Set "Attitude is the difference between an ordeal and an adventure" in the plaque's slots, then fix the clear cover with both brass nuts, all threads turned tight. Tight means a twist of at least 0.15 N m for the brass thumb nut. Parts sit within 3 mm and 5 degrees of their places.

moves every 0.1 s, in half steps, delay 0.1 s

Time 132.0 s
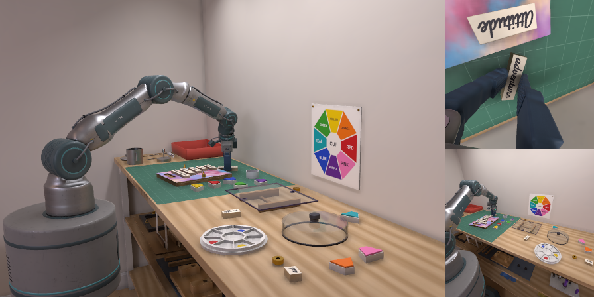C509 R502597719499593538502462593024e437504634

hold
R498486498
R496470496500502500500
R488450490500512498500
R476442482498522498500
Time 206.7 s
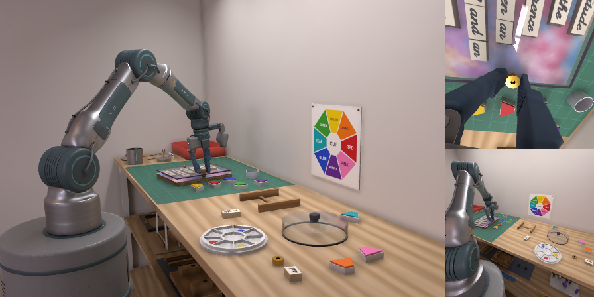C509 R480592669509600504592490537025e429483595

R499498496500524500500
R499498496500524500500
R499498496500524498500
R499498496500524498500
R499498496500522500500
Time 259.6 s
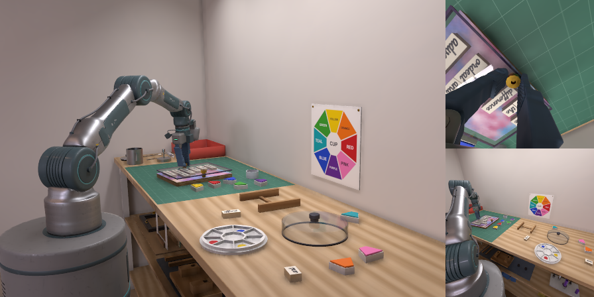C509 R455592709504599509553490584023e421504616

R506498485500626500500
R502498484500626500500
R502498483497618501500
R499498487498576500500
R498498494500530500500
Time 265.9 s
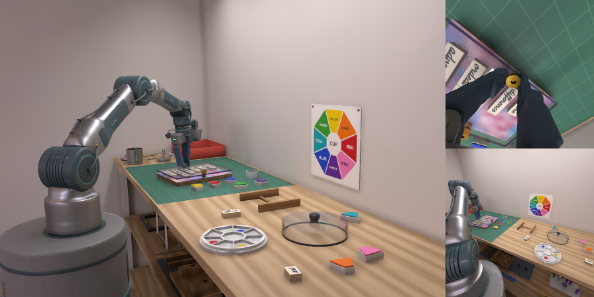C509 R455592709505600509556490582023e420504616

hold
hold
hold
R499498498500504500510
R499498498500504500509
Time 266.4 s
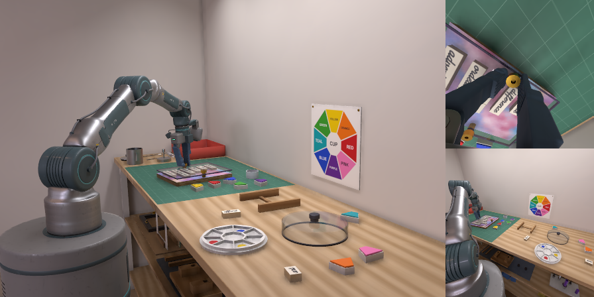C509 R455592709505600508560490580024e420504616

hold
hold
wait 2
R499494498
R500492500
R502490499
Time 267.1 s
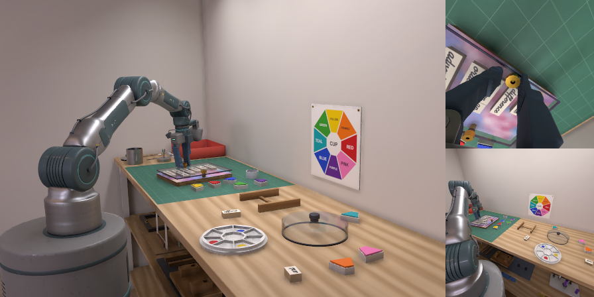C509 R455592709505600508561490579033e420504617

R502494499
hold
hold
hold
R499486496
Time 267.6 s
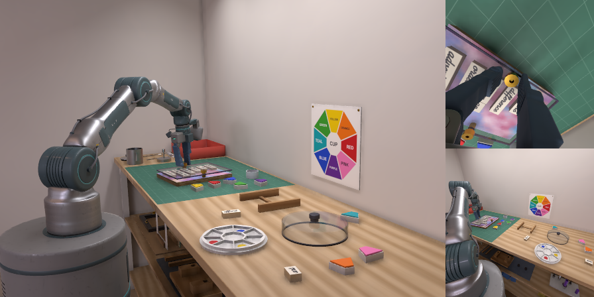C509 R455591709505600508561490579033e421505617

R499472496
R496460488504500499500
R491454479506498498527
R486446465510498497500
R483442458512500496500
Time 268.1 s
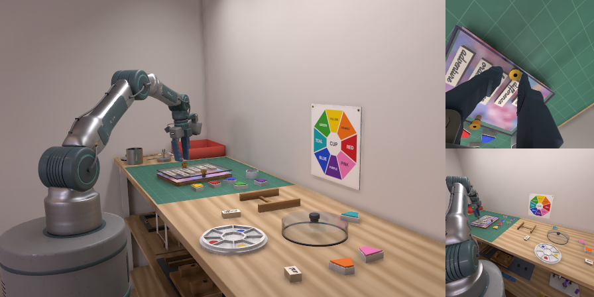C509 R455585707506599510561488579033e419499613

R480442450515500497500
R479448448515500497500
R479456444514500495500
R478462442515500494500
R478464442516500496500
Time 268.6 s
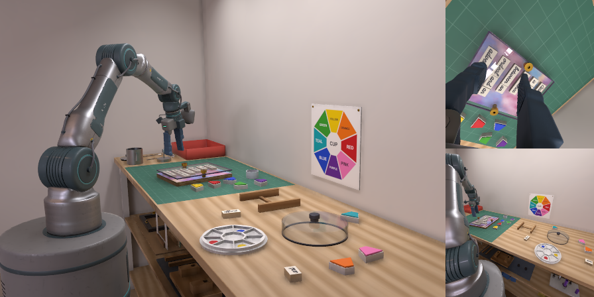C509 R450572694510597524560475576060e413478596

R477466443517500496500
R480470451514500495500
R483474458509500496500
R490482471506500498500
R494488480504500499500
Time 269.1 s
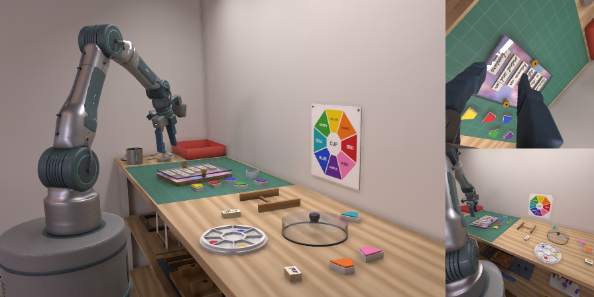C509 R445565682514592536558463572060e407465579

R496494491
hold
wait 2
R499496496
hold
hold
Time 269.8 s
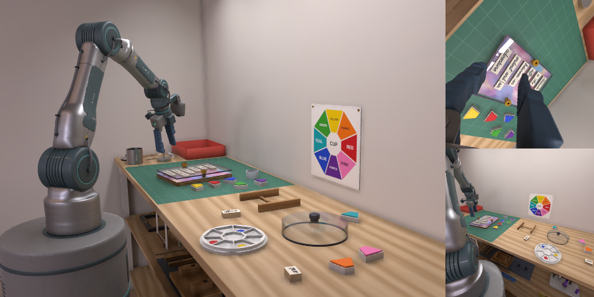C509 R444564681514592537558462572060e406464576

hold
hold
hold
hold
hold
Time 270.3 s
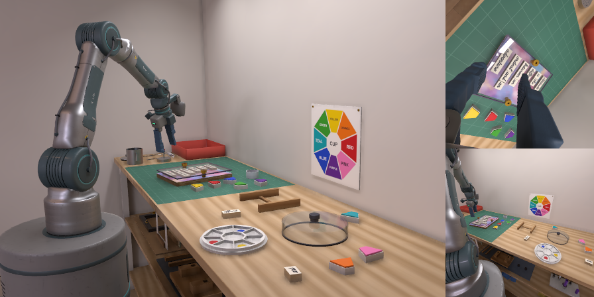C509 R444564680514592537558462572060e406464576

hold
hold
hold
hold
hold
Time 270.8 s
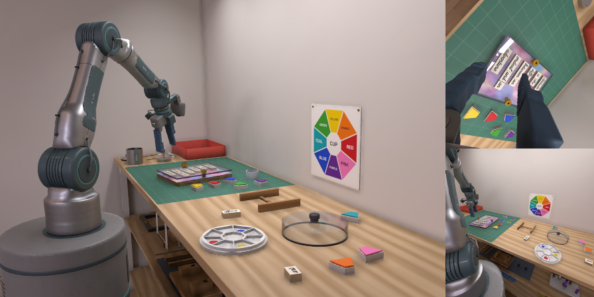C509 R444564680514592537558462572060e406464576

done
